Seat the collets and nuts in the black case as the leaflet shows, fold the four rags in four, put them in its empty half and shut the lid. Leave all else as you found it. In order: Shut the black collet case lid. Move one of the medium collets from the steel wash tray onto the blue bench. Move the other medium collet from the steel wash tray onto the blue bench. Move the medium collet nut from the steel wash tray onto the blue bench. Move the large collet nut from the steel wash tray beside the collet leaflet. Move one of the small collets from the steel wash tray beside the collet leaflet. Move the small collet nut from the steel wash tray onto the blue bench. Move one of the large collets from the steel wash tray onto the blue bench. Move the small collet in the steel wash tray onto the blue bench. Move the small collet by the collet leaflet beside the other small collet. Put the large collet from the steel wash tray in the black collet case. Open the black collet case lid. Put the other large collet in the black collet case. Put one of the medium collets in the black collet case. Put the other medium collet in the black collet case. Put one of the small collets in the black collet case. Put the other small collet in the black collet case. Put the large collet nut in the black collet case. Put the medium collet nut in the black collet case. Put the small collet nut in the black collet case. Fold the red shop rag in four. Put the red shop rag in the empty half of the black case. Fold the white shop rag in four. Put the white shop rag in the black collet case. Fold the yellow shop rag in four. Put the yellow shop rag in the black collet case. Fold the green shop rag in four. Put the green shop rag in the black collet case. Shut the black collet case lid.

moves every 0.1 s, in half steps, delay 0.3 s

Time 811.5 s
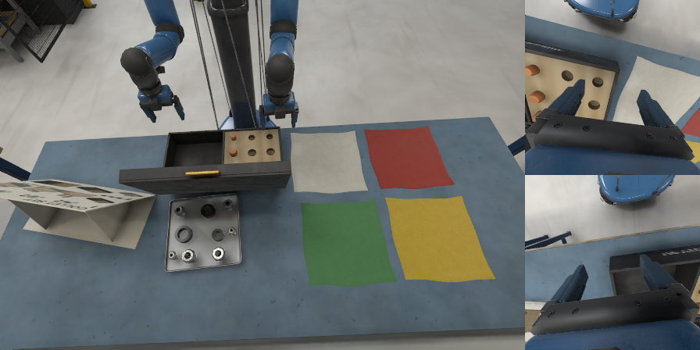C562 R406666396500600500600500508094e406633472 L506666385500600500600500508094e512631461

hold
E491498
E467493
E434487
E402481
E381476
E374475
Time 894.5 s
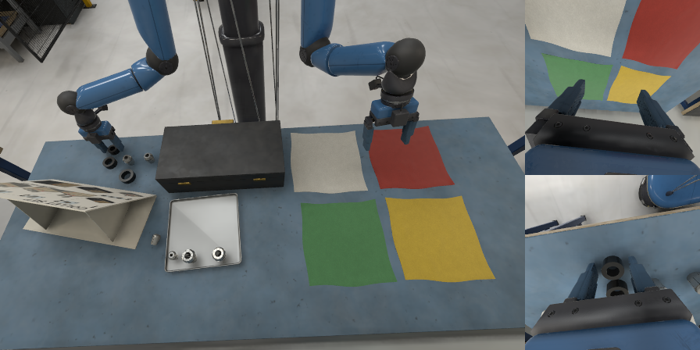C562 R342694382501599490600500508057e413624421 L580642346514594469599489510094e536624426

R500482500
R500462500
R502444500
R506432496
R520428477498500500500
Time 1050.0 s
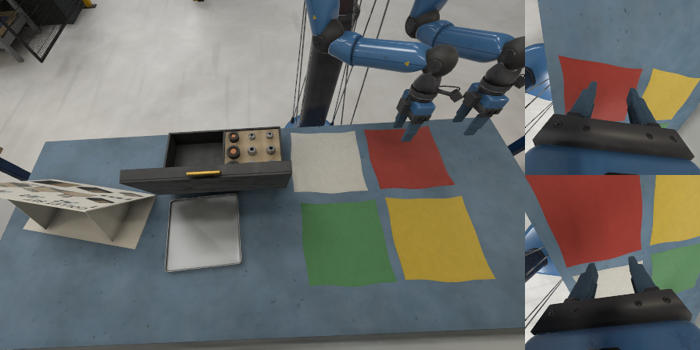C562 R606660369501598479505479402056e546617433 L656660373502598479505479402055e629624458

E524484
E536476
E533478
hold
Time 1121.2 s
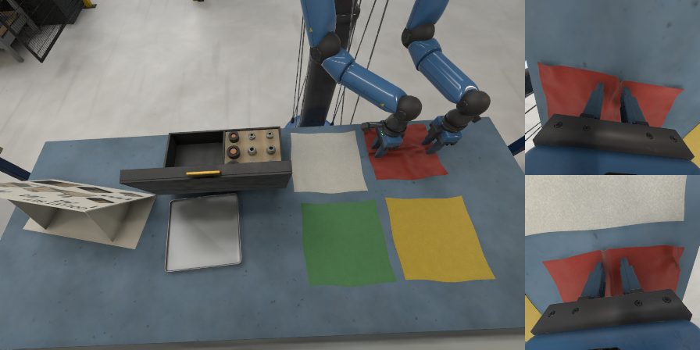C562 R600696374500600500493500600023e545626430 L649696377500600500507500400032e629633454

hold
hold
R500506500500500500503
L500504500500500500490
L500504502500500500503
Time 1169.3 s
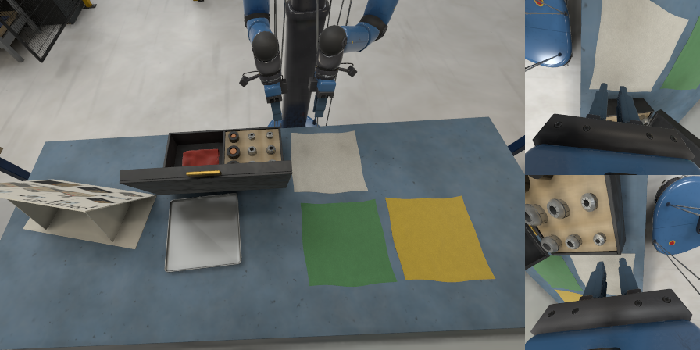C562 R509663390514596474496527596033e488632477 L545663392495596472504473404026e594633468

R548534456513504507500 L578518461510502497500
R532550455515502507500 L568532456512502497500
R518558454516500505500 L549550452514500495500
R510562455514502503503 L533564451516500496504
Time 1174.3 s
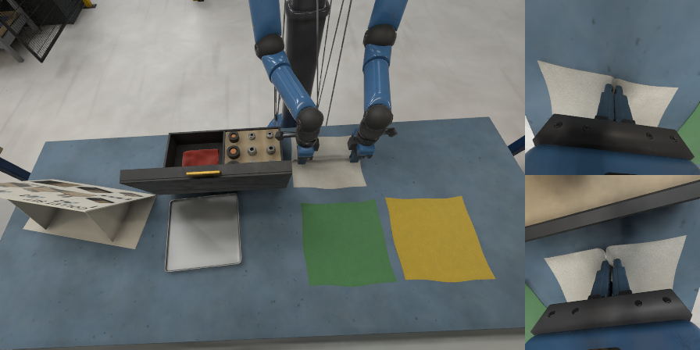C562 R528696366500600500499500600005e500630440 L577696366500600500501500400003e592628444

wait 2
R500486500500504500500 L502486496500502500500
R500466498498506500500 L503466490498506500500
R500448498496508500500 L501446484496508500500
R502436498494510499500 L502436482494510499500
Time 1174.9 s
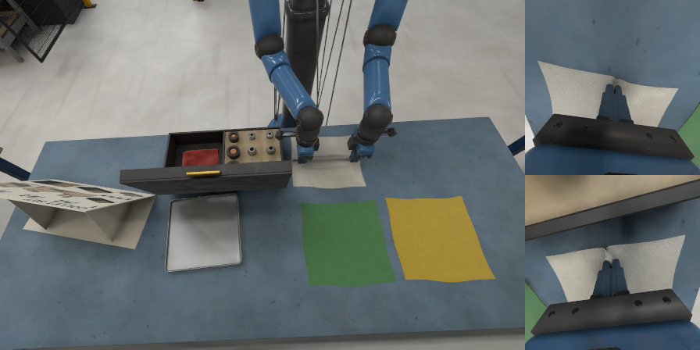C562 R528695366500600500499500600004e499630440 L577696366500600500501500400003e592628444

R502430498494510499500 L502432480494510497500
R504432498494510499500 L502434478494510497500
R506442497494514501500 L501440472494514499500
R509452495492518501500 L501450466492518501500
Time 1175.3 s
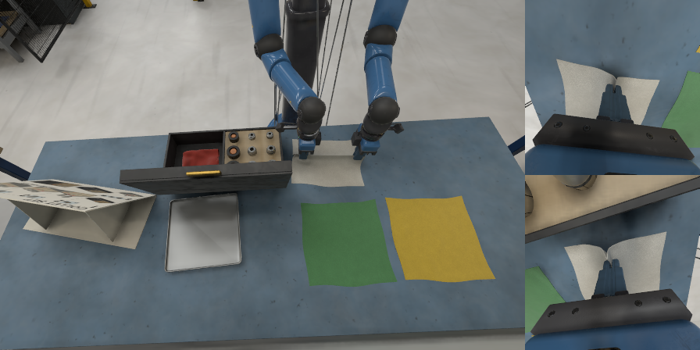C562 R529683365501600496506504600003e499630442 L578683362500600496494496400003e592628443

R511462495490524501500 L500462460490522501500
R512472497490526503500 L498470456490526501500
R512476497490528503500 L496474453488528503500
R514476497488528501500 L496476453488528503500
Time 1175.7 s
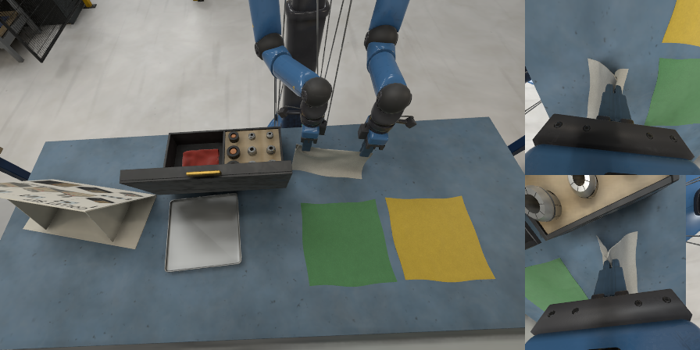C562 R530670364500599489518511598003e500630442 L578671356499600490482490402003e592626438

R514476497488528501500 L496476453488528503500
R512478497490528503500 L496476453488528503500
R512482497488528503500 L498478456486528503500
R512490501488526503500 L499486464488526503500
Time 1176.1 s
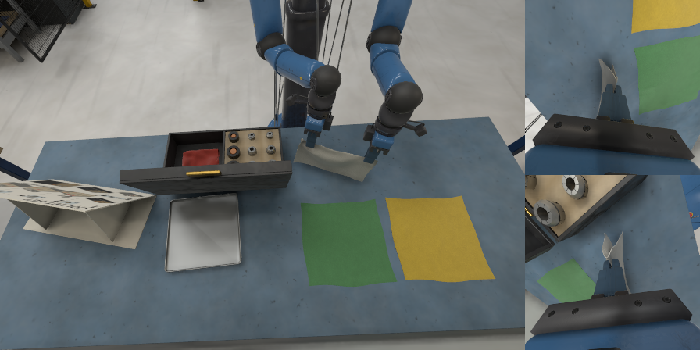C562 R534664363494598480541520589003e501630443 L577664344494598481459480411003e592623432

R509508507491516507500 L502506480491516507500
R511524511495506514500 L506526499493506511500
R511528513497500512500 L509530509495502512500
R510524517497500506500 L511524515495502508500
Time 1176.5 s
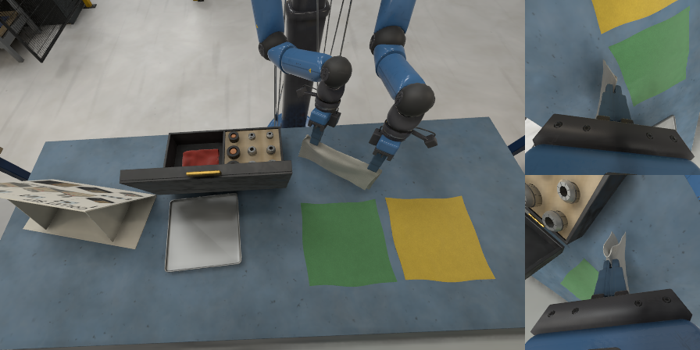C562 R536662363488596474555528579003e503630443 L577662336488596475445473421003e593622429

R514524523498500504500 L514522523
R519528530496500504500 L521526528496500502500
R525534536496500502500 L525534534496500504500
R528540543496500502500 L528540541496500504500
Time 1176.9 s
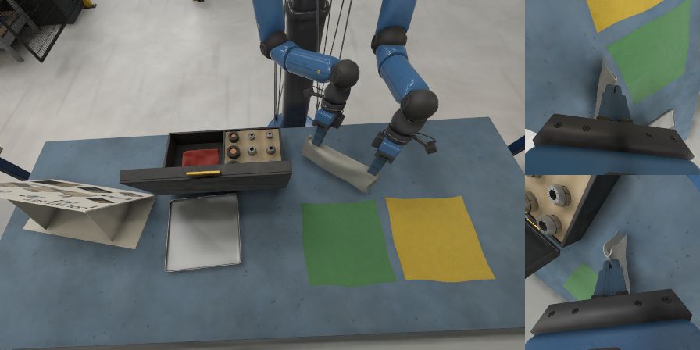C562 R539668367481594472554534577003e504631446 L579668339480594472446466423003e595625435

R528544543496500504500 L530544543496500504500
R528546541 L530548543496500502500
R528548541498500502500 L530548541496498502500
R526546541496500504500 L529546539496498502500
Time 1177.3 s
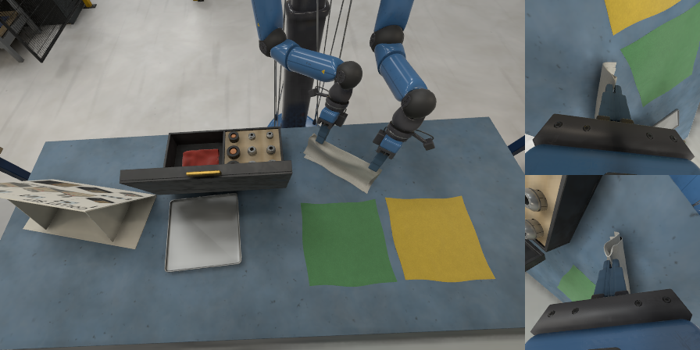C562 R544676375479593469553538576003e502632451 L584676347478593470447463424003e598629446

R525540536 L525540536496500502500
R519532532498500502500 L521532532496500502500
R516524524 L516524524
R510518517 L513518515
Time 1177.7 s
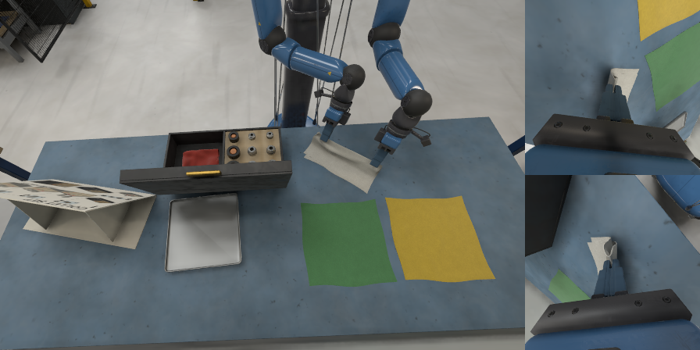C562 R551688385476591466552541575003e502632454 L591687357477591466448459425003e599632456

R505510509500500500500 L505510509
hold
hold
hold
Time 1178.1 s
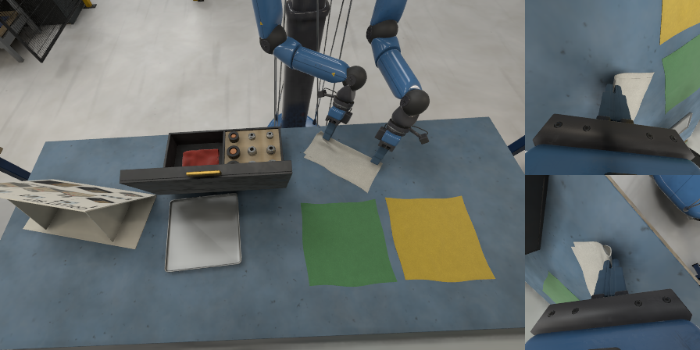C562 R554691388476591465552542574003e503632455 L594691361476591465448458426003e599632460

hold
R500500502500500500518 L500500500500500502518
hold
hold
hold
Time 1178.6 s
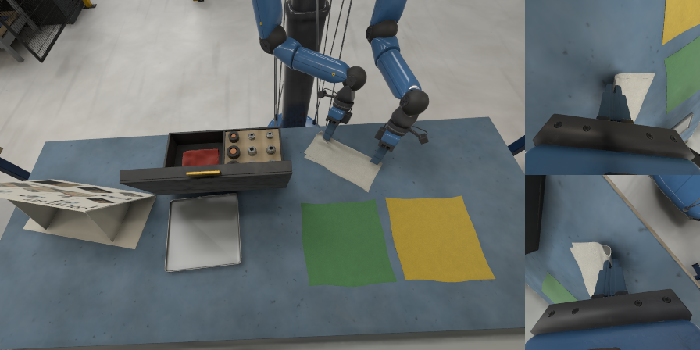C562 R554692388476591465552542574003e503632455 L594692361476591465448458426003e599632460

hold
hold
hold
hold
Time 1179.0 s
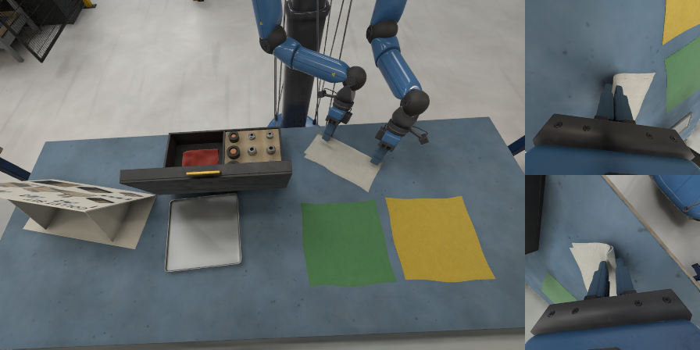C562 R554692389476591465552542574021e503632455 L594692360476591465448458426020e599632460

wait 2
R507486509 L507488511
R512474517504498498504 L512476521502500498503
R508472505508488497500 L510474523508490499500
R499476486512478497508 L504476520512480501508
R493480471514472499500 L499480516514474501500
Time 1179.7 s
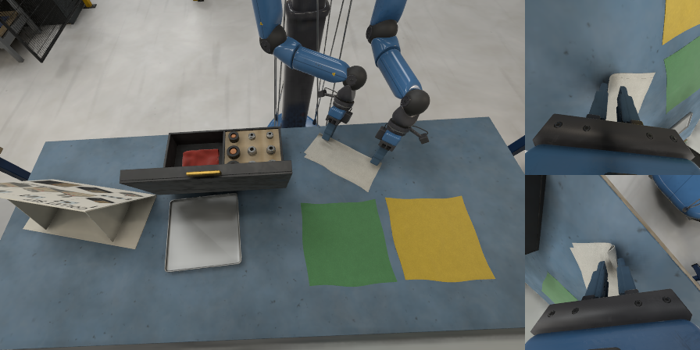C562 R555690390476591466552542575021e503632455 L595690362476591466448458425021e599633462

R491482463514468499505 L495484514516470501504
R490482461516466499500 L495484514518468502500
R490482461516468499504 L495482514518468502505
R492482461514468497500 L495482516516468501500
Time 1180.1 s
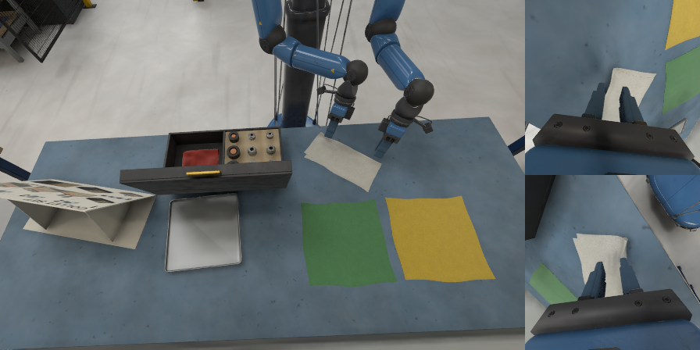C562 R555685386483594471538534586033e503632453 L596685366481594471462465415033e599633463

R491484463514468499505 L493484515516470501505
R489482463514468499500 L493484515516470501500
R489484465514468499504 L493484513516468501504
R495488465514468497500 L489490513516468503500
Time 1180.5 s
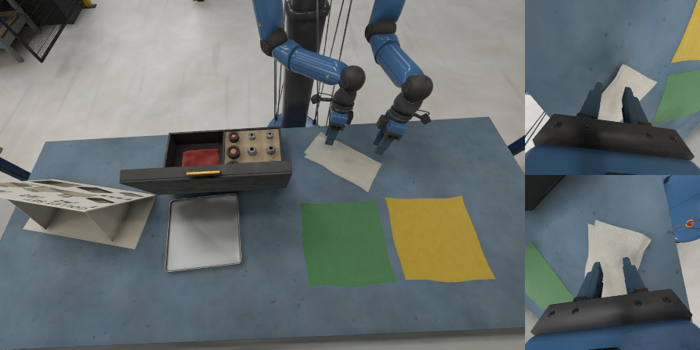C562 R552681377491597479515522596042e505631447 L594681370486597479485477404042e598633461

R501494468512466497504 L485494511514468503504
R505500472508466497500 L483498510510468501500
R508504477508466497503 L479502508506466499503
R510506479508466497500 L477506508506466501500
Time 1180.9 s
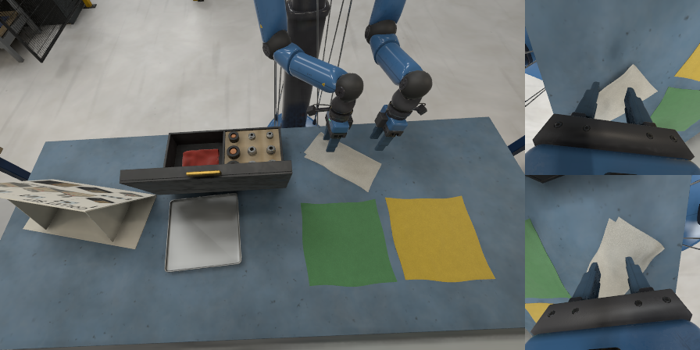C562 R551678369496599489490511599050e507629440 L592678373488598487510488401051e598632459

R512506479507466495504 L477508508506466501504
R512506477507466495500 L477508506506464501500
R512506477507466495503 L475508506506466501503
R512508477509466495500 L477508506506466499500
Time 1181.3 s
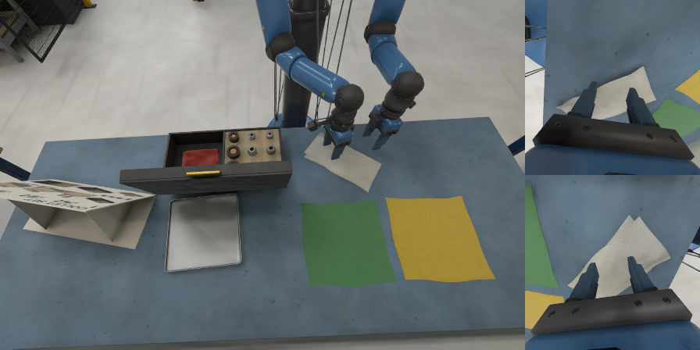C562 R553679364501600495464505593057e509626433 L588679374491599490535493407058e597632460

R510508477509466495504 L477508506504466498504
R510506477507466495500 L475506506504466500500
R512506479507466495503 L475508508506464501503
R510506479506466497500 L475508508506466501500
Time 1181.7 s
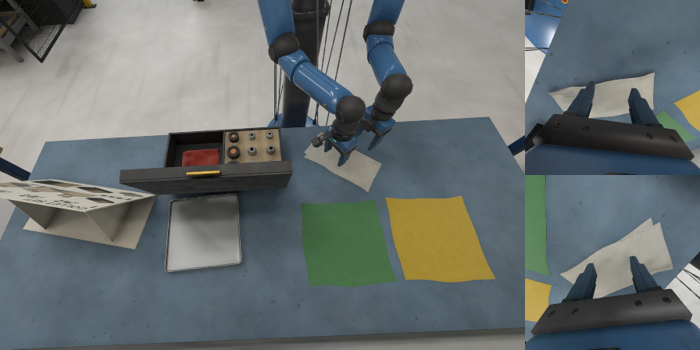C562 R556681359506600502441502580064e512622426 L582681376495600492559497419065e596632459

R508506481506468497500 L479506506506468501500
R505502488504480496500 L488504503504480500500
hold
hold
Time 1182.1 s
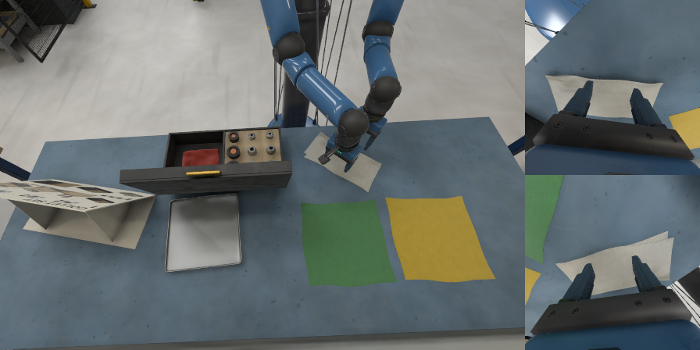C562 R558683354507599510421500562068e516617417 L577683377496600495578500438068e595632458

L500498502
hold
hold
R504514502498502504500 L497512494494502503500
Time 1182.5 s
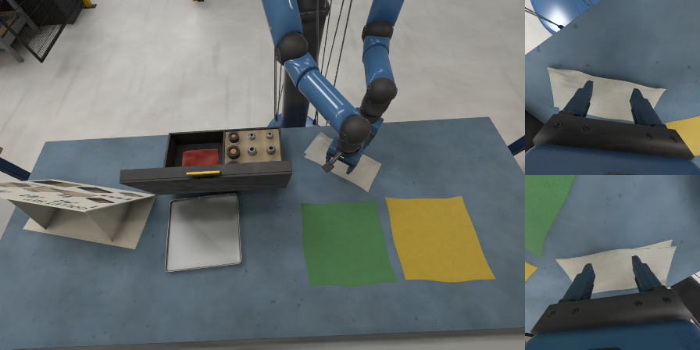C562 R558683353508599511418500557068e516616416 L576683377497600496582500443068e595632458

R505528507493502505500 L491524487489502507500
R505534509491504507500 L489532485487502509500
R505538509489504507500 L491536485487504509500
R505536509 L495534489491502505500
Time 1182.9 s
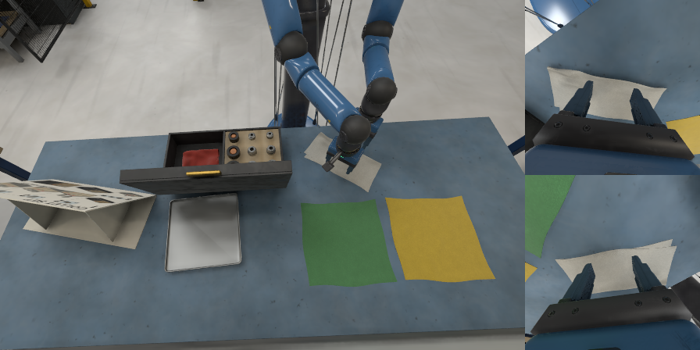C562 R559685353507599510418500558068e517617417 L575685376495600493581500442068e595632459

R501530506 L497528494
R500524500 L498522498
R500518500 L498514500
L500508500500500500497
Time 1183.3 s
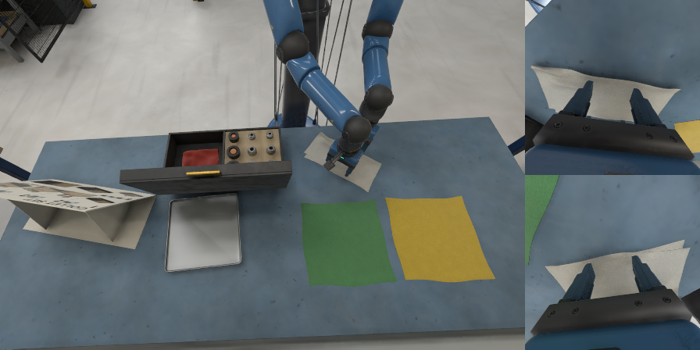C562 R560693355503600504419500559068e518617419 L574693374490598486580500441068e595632460

R500506502500500500497
L500504500
hold
hold
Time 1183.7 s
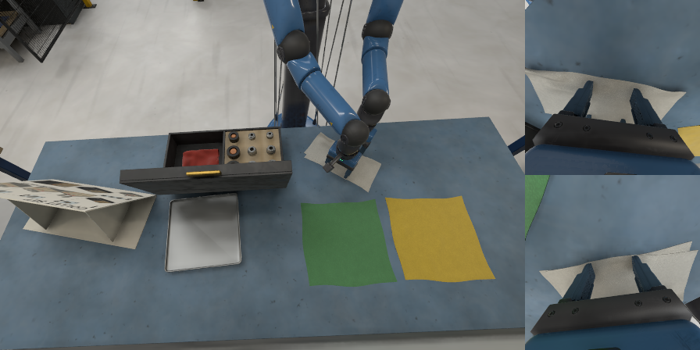C562 R560695355503600504419500559068e518617418 L573695373490598486580500441066e595632460

hold
hold
hold
R498506502500500500490 L500504500500500500490
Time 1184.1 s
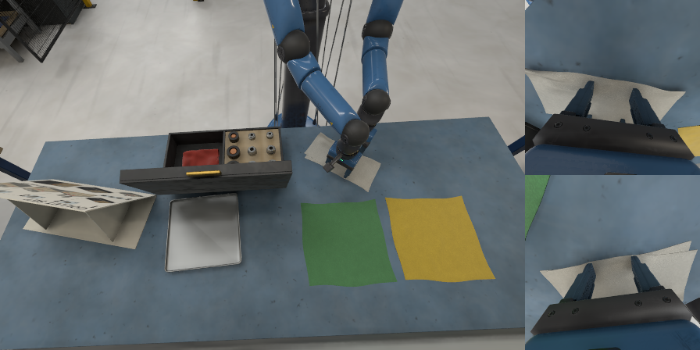C562 R560695355503600504419500559065e518617419 L573695373490598486580500441065e595632460

R498506502500500500490 L500504500500500500490
R500506502502500500504 L500504500500500500490
hold
hold
hold
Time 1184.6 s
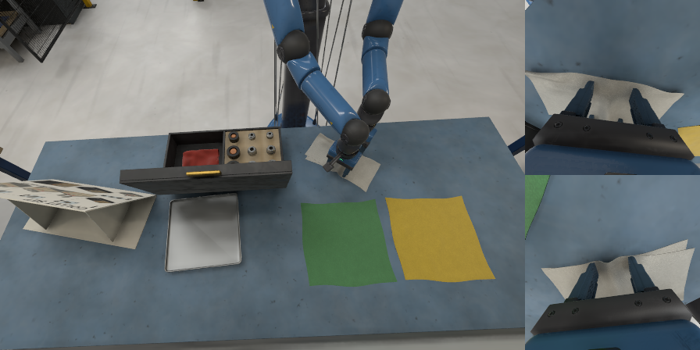C562 R560695355503600504419500559055e518617419 L573695373490598486580500441065e595632460

hold
hold
L502504500500500500504
hold
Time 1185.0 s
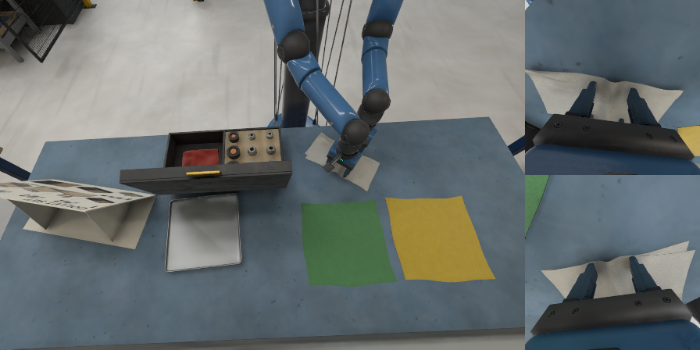C562 R560695355503600504419500559059e518617419 L573695373490598486580500441055e595632460

hold
hold
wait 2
R498506500500500500490 L500504500502500500490
R498506500500500500490 L500504500502500500490
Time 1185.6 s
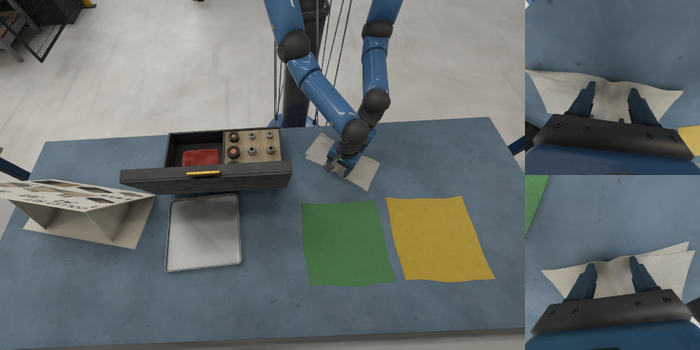C562 R560695355503600504419500559059e518617419 L573695373489598485580500440059e595632460

R498506502502500500490 L502504500500500500490
hold
hold
R500506500500500500503 L500504500500500500503
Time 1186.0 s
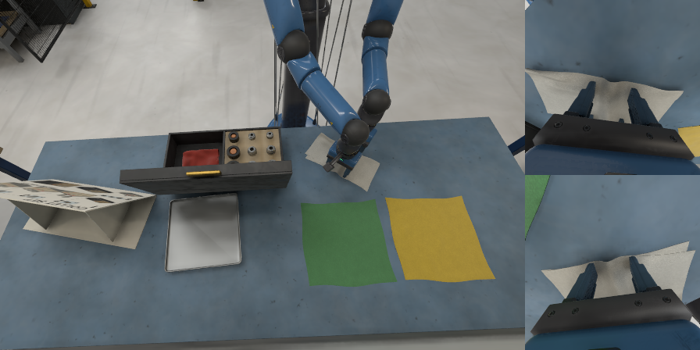C562 R560695355503600504419500559058e518617419 L573695373489598486580500440059e595632460

R500506500500500500493 L500504500500500500494
R498506502500500500490 L500504500502500500490
R498506502502500500490 L500504500502500500490
L500504500500500500490
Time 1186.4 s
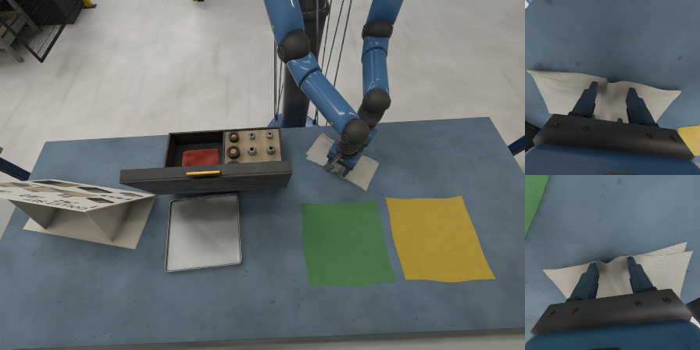C562 R560695355503600504419500559052e518617419 L573695373489598485580500440052e595632460

R500506500500500500503 L500504500500500500490
L500504500500500500503
hold
hold
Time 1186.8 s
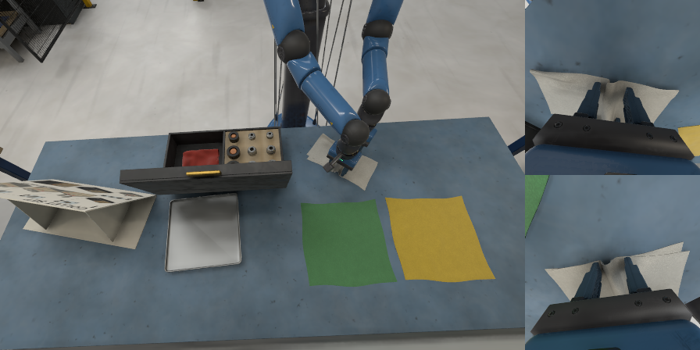C562 R560695355503600504419500559045e518617419 L573695373489598486580500440042e595632460

R498506502502500500490 L502504500502500500490
R498506502502500500490 L502504500502500500490
R500506500502500500490 L502504500500500500490
L500504500500500500490
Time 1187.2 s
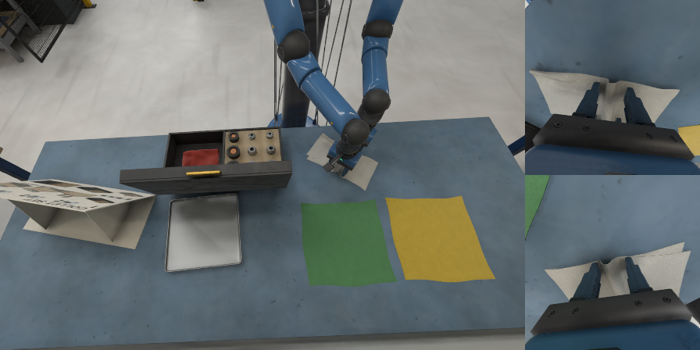C562 R560695355503600504419500559045e518617419 L573695373489598486580500440045e595632460

L500504502500500500504
R498506502
hold
hold
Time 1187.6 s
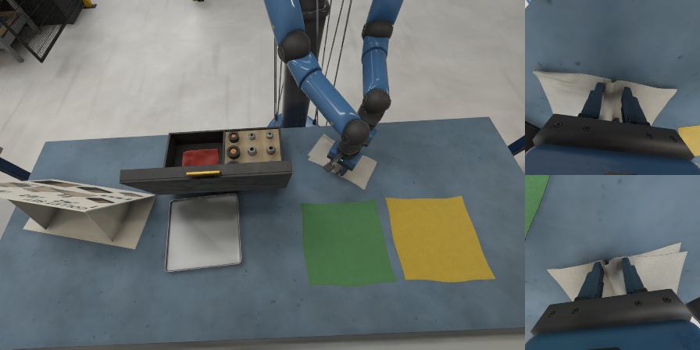C562 R560695355503600504419500559036e518616418 L573695373489598485580500440035e595632460

R498506502500500500493 L502504500502500500490
L502504500502500500490
L500504500500500500490
hold
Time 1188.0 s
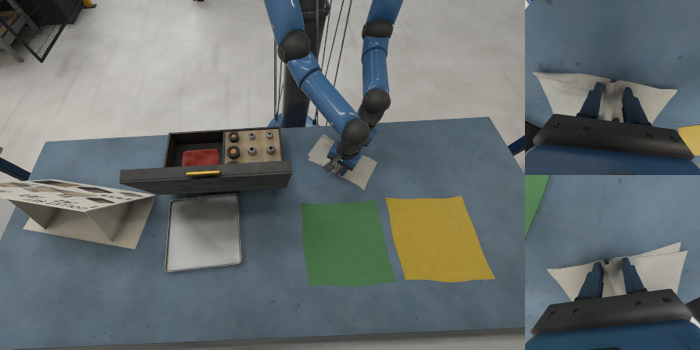C562 R560695355503600504419500559035e518617419 L573695373489598486580500440038e595632460

L502504500502500500503
hold
hold
R500506502502500500492 L500504502500500498492
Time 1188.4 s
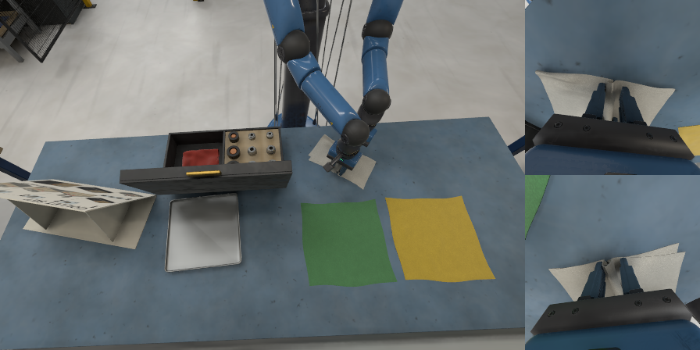C562 R560695355503600504419500559029e518617419 L573695373489598486580500440028e595632460

L500504502500500498490
L500504500500500500490
hold
hold
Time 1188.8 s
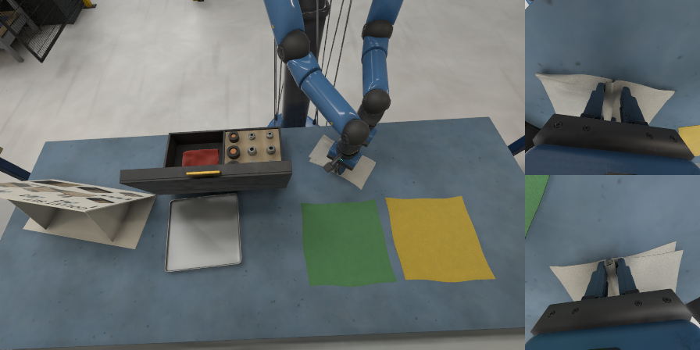C562 R560695355503600504419500559022e518617418 L573695373490598486580500440029e595632460

R498506500500500500493 L502504500502500500493
hold
hold
hold
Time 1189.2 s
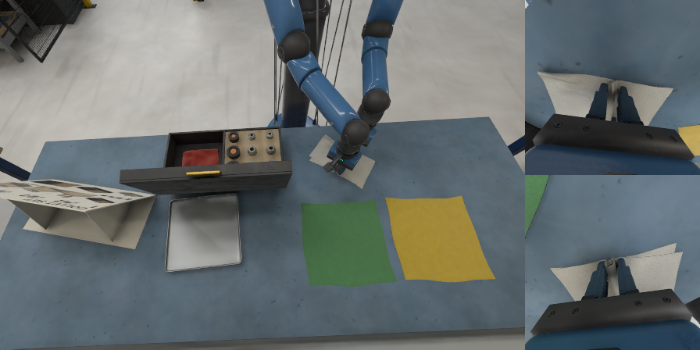C562 R560695355503600504419500559016e518617419 L573695373489598486580500440022e595632460

R498506502502500500492 L500504502500498500492
R498506502502500500492 L500504502500498500492
R498506502500500500494 L500506500500500500495
R498506502500502500494 L500506502502500500495
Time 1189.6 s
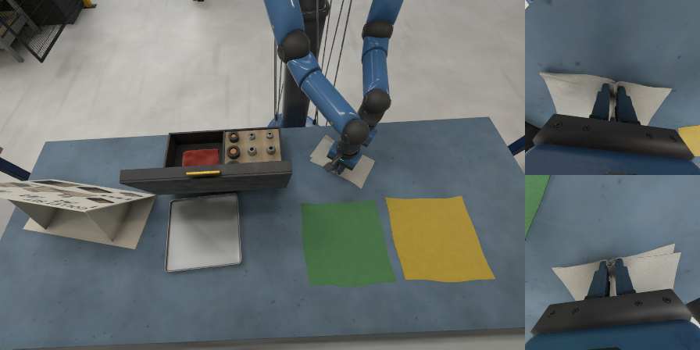C562 R560695355503600504419500559013e518617419 L573695373490598485581500441010e595632460

R498506502502502500494 L500504502502500500500
R498506500502500500500
hold
hold
